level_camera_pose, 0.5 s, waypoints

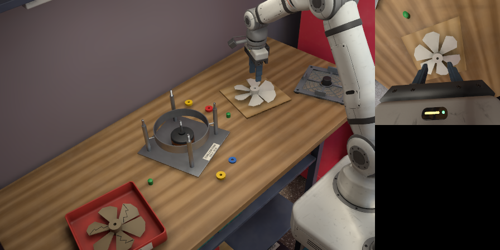R 176 837 1195, 0 100 0, -25 0 97, 50. Camera 941, -6 66 74, 100 9 0
R544709549500600500475500597050

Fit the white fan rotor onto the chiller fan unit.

R544725549500600500475500597050
